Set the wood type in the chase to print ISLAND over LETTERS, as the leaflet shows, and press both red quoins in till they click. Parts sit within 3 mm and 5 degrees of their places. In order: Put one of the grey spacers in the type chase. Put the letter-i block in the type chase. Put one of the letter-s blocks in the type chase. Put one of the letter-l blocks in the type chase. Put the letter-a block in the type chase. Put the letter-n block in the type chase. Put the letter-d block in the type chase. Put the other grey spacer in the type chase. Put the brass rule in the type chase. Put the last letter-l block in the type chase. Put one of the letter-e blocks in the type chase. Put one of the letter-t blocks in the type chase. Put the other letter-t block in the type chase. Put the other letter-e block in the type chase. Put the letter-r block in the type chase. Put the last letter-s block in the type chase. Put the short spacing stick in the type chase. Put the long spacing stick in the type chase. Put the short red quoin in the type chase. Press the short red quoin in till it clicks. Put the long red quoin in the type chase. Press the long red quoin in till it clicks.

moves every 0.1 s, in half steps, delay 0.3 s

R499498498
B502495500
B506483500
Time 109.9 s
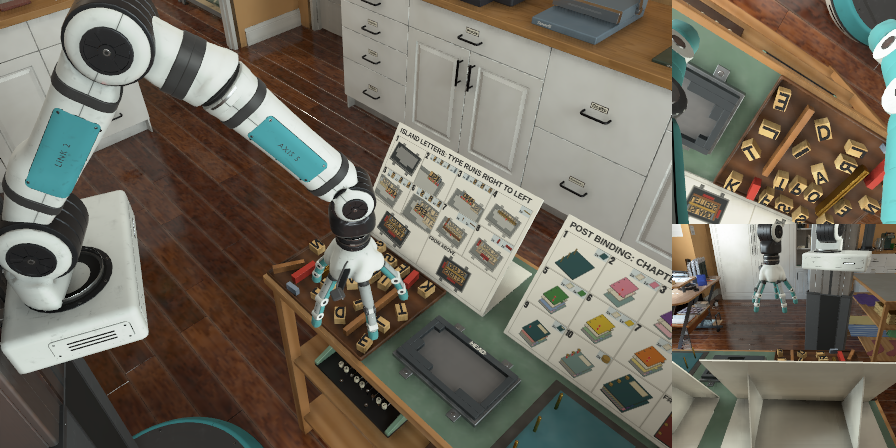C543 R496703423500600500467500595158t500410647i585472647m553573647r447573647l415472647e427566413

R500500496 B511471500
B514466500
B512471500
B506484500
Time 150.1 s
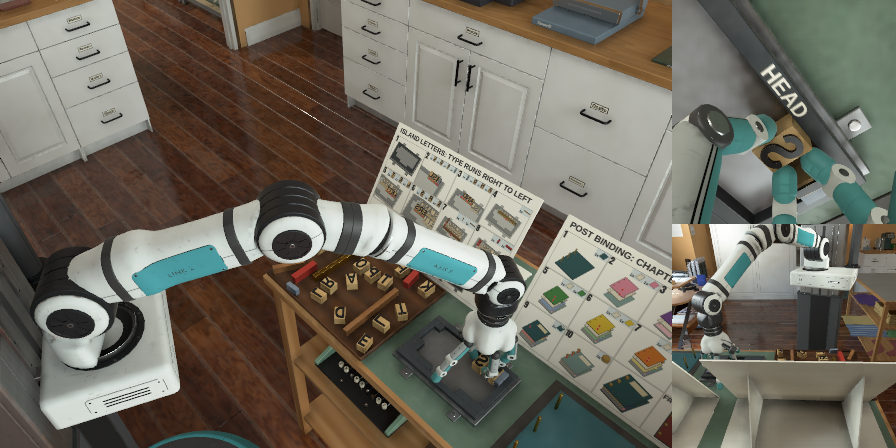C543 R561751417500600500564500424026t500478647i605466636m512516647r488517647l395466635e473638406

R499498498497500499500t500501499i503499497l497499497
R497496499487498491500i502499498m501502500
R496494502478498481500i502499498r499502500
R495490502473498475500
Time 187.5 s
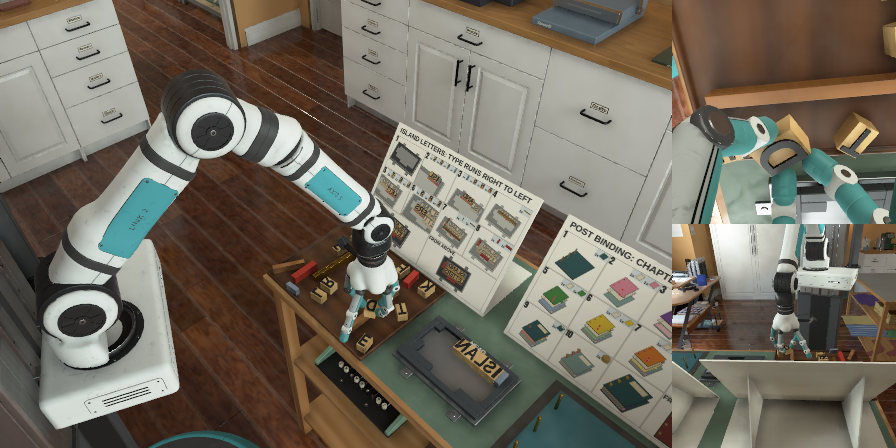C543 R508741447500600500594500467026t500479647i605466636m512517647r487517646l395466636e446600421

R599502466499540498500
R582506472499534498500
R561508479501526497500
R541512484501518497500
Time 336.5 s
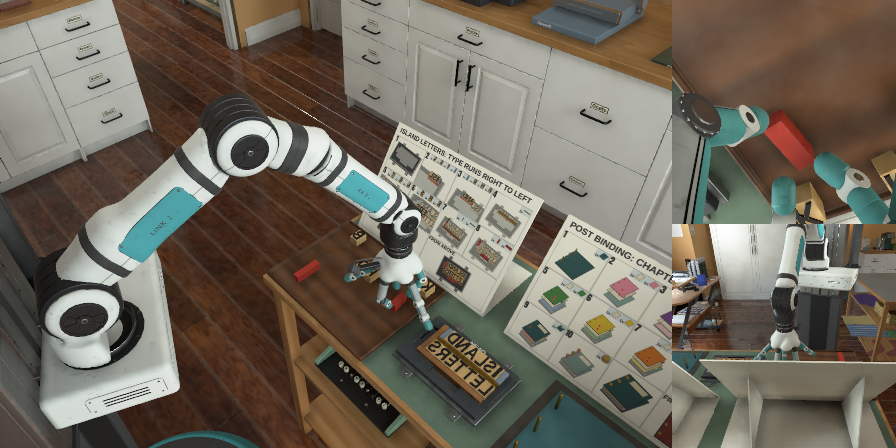C543 R520748461500600500565500576045t500470647i612463630m518525647r482525646l391465633e455614428

R499496498500506500500t500503500m498497500r502498500
R499496498500514500500t500505500m497496500r504495500
R500496500500526500500t500505500m497496500r503496500
R500494500502542499500t500505500m497496500r503496500
R500494500502560499500t500505500m497496500r503496500
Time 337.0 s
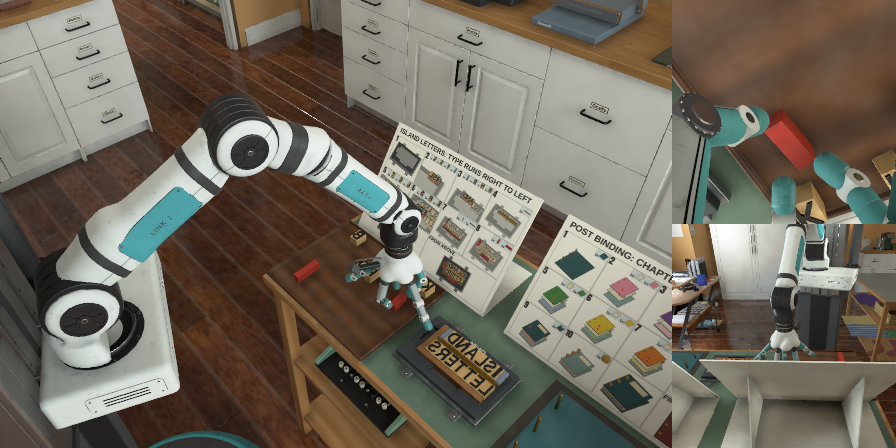C543 R520748460500600500566500575044t500471647i611464631m517524647r482525646l391465633e455614428

R502492499500574500500t500503499m499498499r501498499
R503492501500582500500t500509495i499500500m495492496r505493496l499500499
R503494501500586500500t500501500i502499498m500499500r500499500l496499497
R502494499500586500500t500504499i501500499m497497499r502497499l498499498
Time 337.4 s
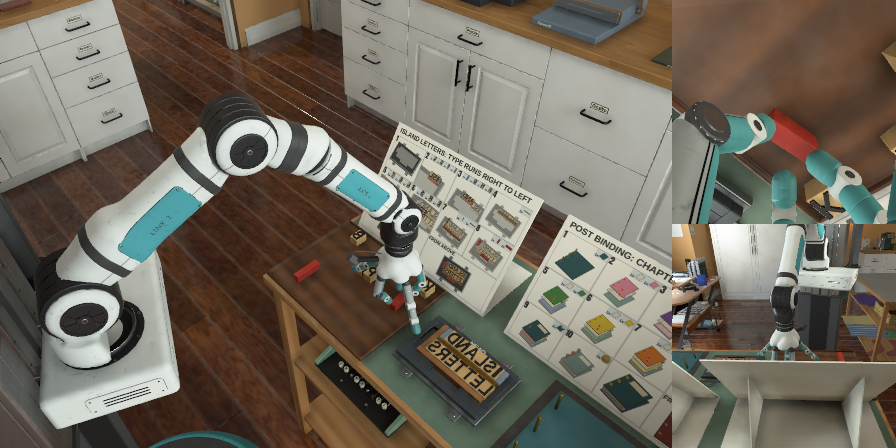C543 R520748461500600501586500551031t500477647i611464631m514519647r486519647l391465633e454614428

R502494499500586500500t500507497i499500501m496494497r504494497l501500500
R502494499500580500500t500497501i503499497m501502501r499501501l498499498
R502494499500566500500t500494503
R502496499500550500500r497504503
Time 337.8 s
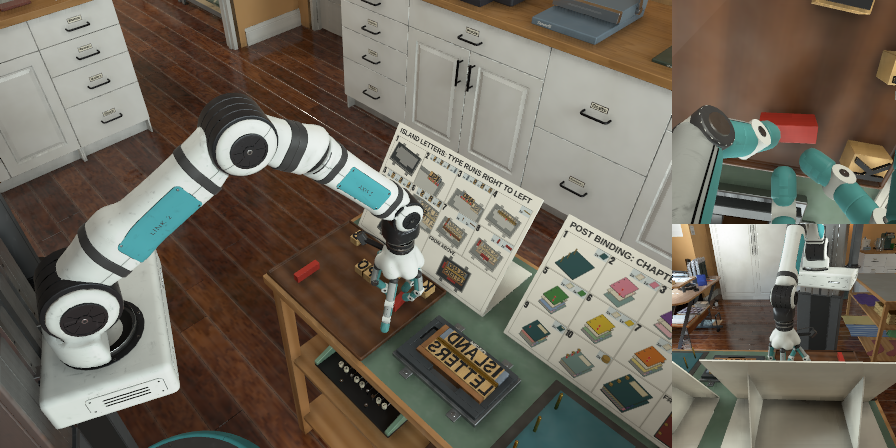C543 R521747461500600500599500490022t500482645i610464632m511515645r488516645l389464631e454614428

R502498499500534500500m501502501
R499498498502518499500i503499497
R498498496502506499500
R498498496500502500500
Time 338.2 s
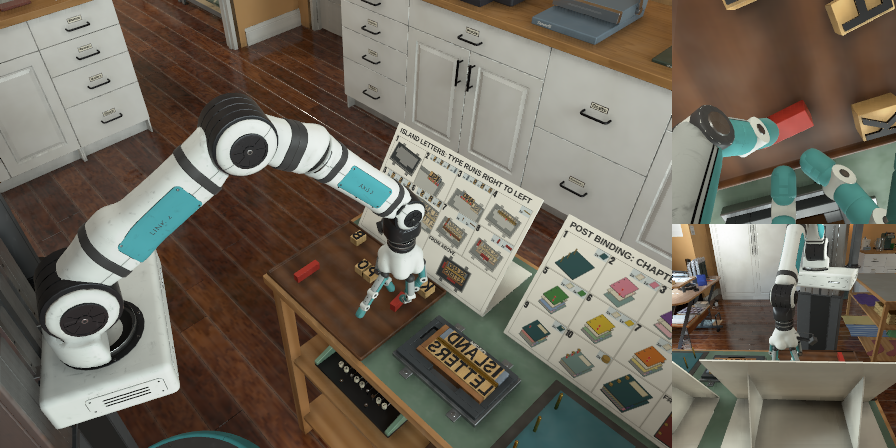C543 R522746462500600500582500442025t500480646i610464631m512516646r488516646l387463629e454614428

R499498498
hold
R499504498
R499516498
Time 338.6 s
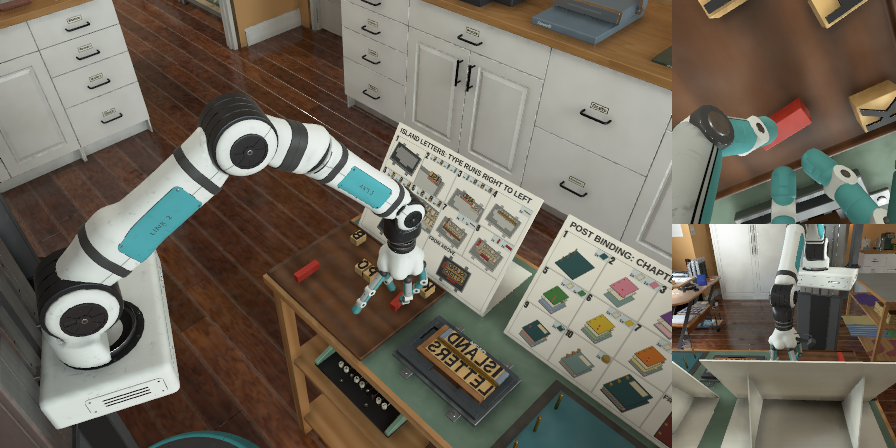C543 R522746462500600500576500435026t500479647i611464631m512517646r487517647l387463629e454614428

R499524498
R497526497
R497522497
R499514498
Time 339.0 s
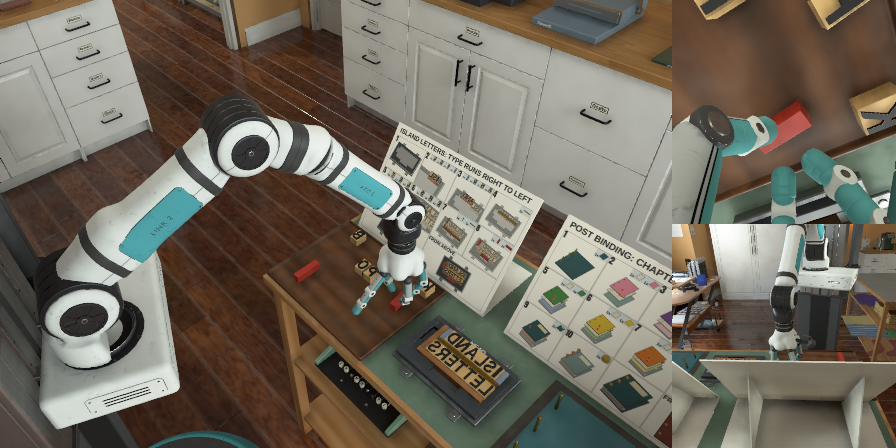C543 R522748462500600500576500435026t500479647i611464631m512517646r487517647l387463629e455615428

R499506498
hold
hold
R499498498
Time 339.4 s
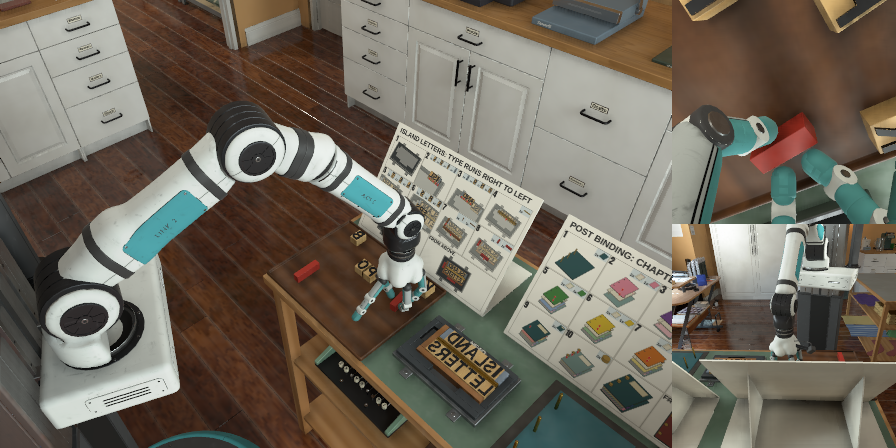C543 R521752462500600500576500435026t500479647i611464631m512517646r487517647l387463629e457618429

hold
Rt500504500i502500498m499498500r502497500
Rt500505500m498496500r503496500
Rt500505500r503496500
Rt500505500i502499498m497496500r504496500
Rt500501500m497496500r502497500
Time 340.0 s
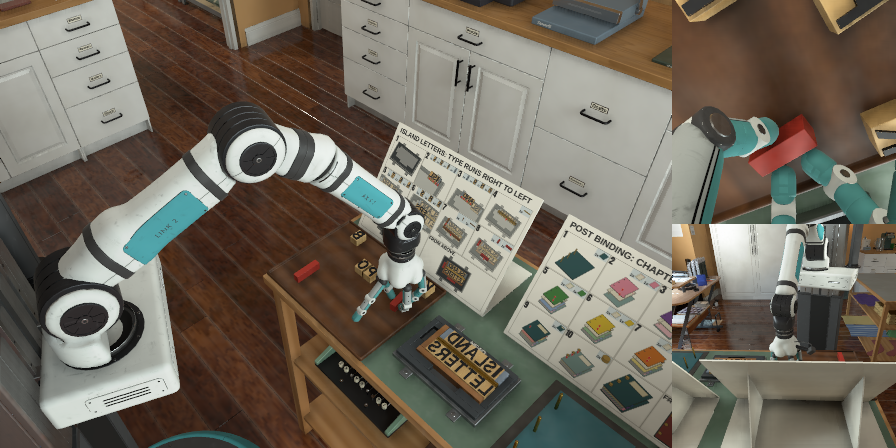C543 R522753462500600500576500435023t500481647i611464631m512516646r488516647l387463629e457618429

Rt500502499m499499500r501498499
Rt500503498i500500499m499499499r502497498l502501502
Rt500504498i499500501r501498498l503501503
R499494498i498500501m499499498l504501503
R499486498
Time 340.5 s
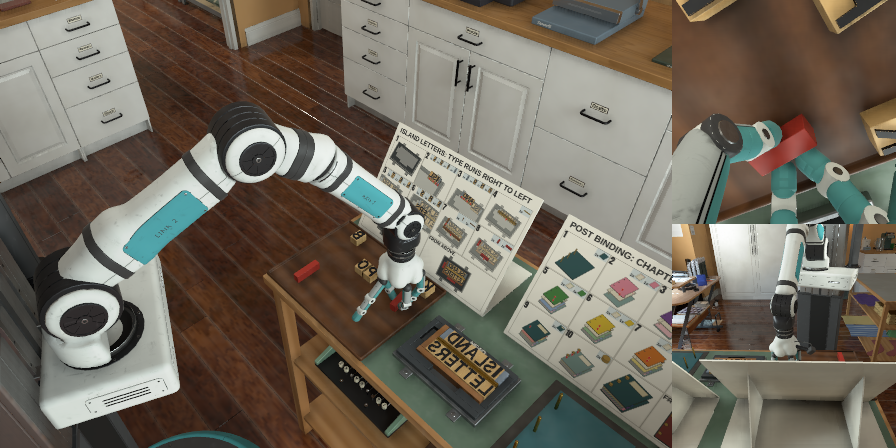C543 R522753462500600500576500435017t500484647i611464631m510513647r490513647l387463629e457618429

R499474498i499500500m500498499l502501502
R498460496i497501503l503501503
R502454490
R512458477500504500500l500500499
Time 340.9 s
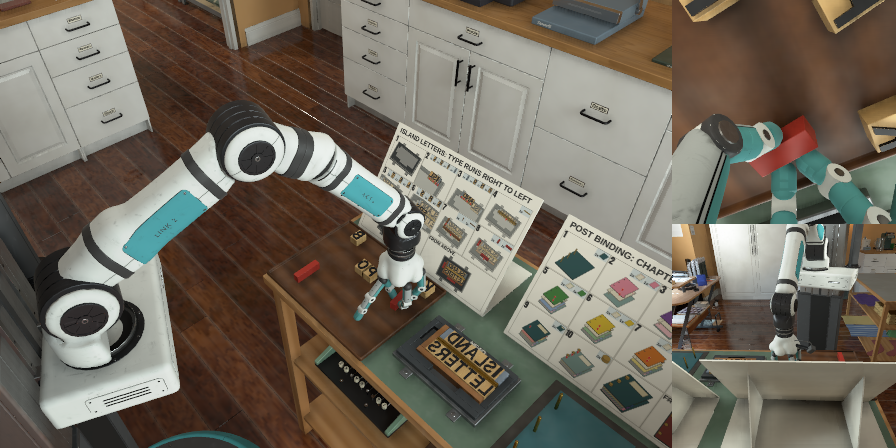C543 R522751462500600500576500435017t500484647i608464633m510514646r490513647l392465633e456618429

R522470457500508500500i501500499
R537478435500512500500
R543486419500514500500
R545494416500514500500
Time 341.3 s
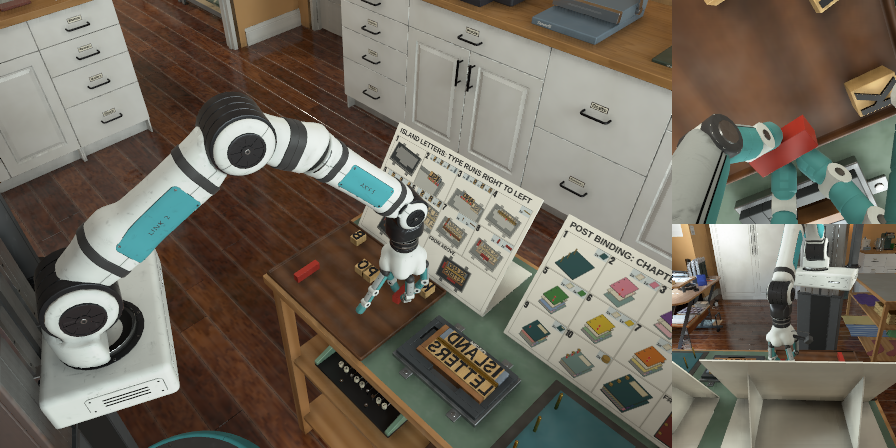C543 R523743459500600500575500434017t500484647i606465635m510514646r490513647l394466635e454613427

R538504428500512500500
R527516448500510500500
R515516469
hold
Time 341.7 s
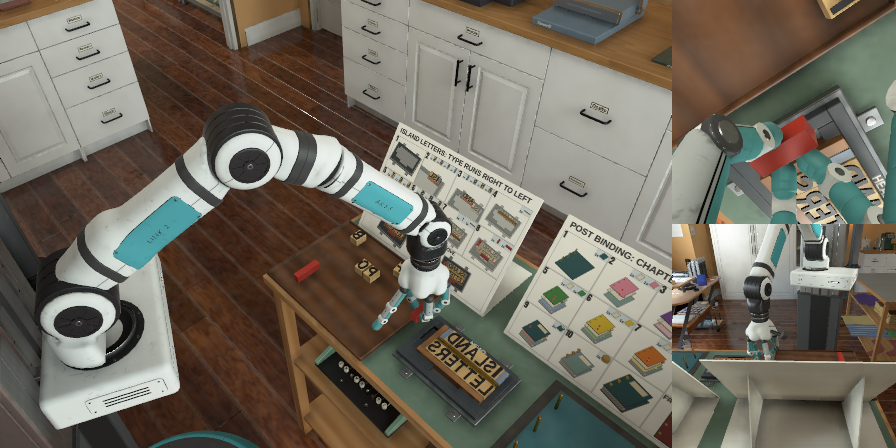C543 R533741442500600500568500427017t500484647i605466636m510514646r490513647l396466637e457612418

hold
R497498499
hold
R500502500495500504500
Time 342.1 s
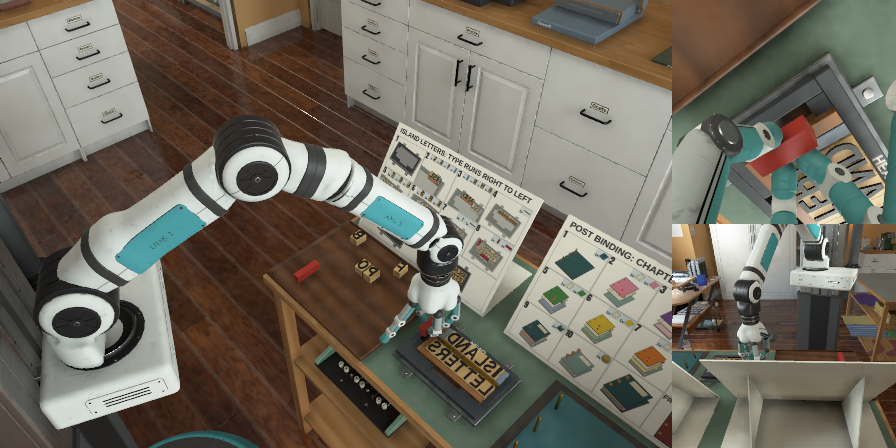C543 R536744437500600500566500425017t500484647i605466636m510514646r490513647l396466637e460615415

R503508501490500511500
R503514503487498515500
R504516505485498516500
R503510501488500512500
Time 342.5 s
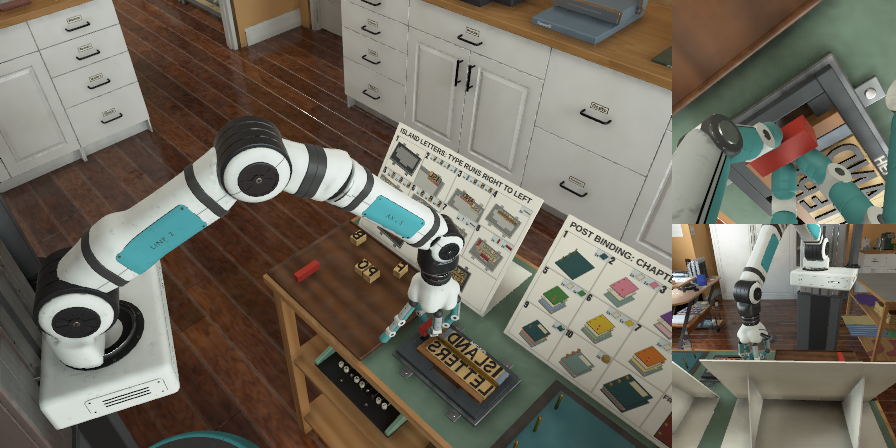C543 R536744437497600498566500425017t500484647i605466636m510514646r490513647l396466637e461616416

R503504497
R502502495498500501500
R499506498497498497500
R499508503496498495500
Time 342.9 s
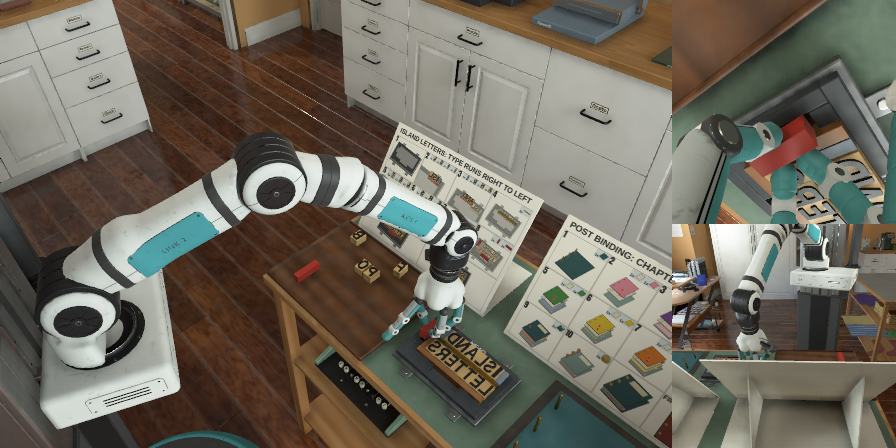C543 R537747438487599488566500425017t500484647i605466636m510514646r490513647l396466637e465626419

R500504504496500495500
R501500502499500492500
R497500497505500487500
R494500496509498485500
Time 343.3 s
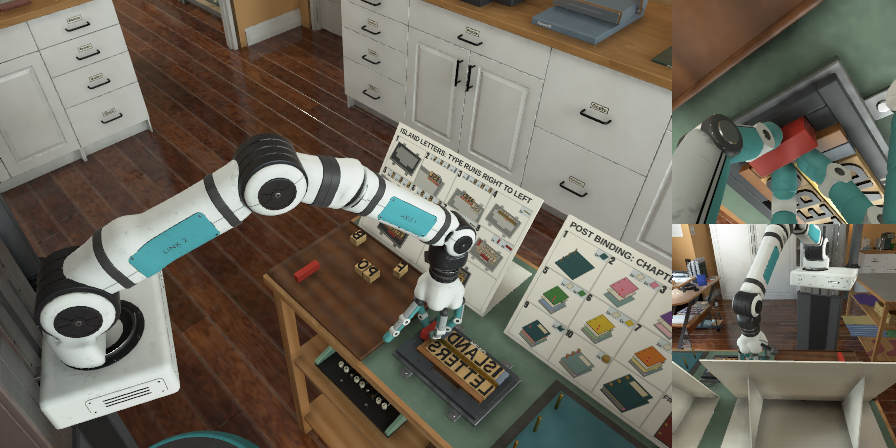C543 R537749438489598486567496425016t500484647i605466636m510513646r490513647l396466637e465627420

R494500496509498487500
R496500495507500490500
hold
R499500498502500499500
